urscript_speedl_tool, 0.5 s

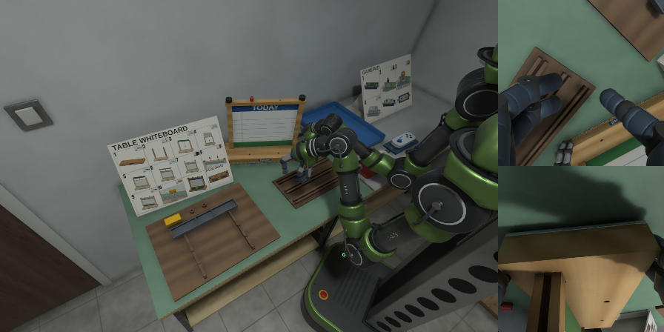R 242 845 902, -46 88 -4, 7 -1 -100, 117, tips 0 -70 145, 12 63 148, -12 63 147. L 163 680 594, -22 97 10, -88 -24 40, 34, tips 0 26 146, 12 -25 147, -12 -25 147. Base. Camera 874, 1 73 68, 100 -1 0

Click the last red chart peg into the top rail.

speedl(in_tool([0.000, 0.001, 0.000, 0.00, 0.00, 0.00]), a=5) # right
rq_move(0) # right
set_thumb([0.000, -0.027, -0.004]) # right
set_index([0.000, 0.028, -0.003]) # right
set_middle([0.000, 0.031, -0.003]) # right
speedl(in_tool([0.001, 0.000, 0.000, 0.00, 0.00, 0.00]), a=5) # left
rq_move(187) # left
set_thumb([0.000, 0.000, 0.000]) # left
set_index([0.000, 0.000, 0.000]) # left
set_middle([0.000, 0.000, 0.000]) # left
set_base([0.000, 0.000, 0.000])
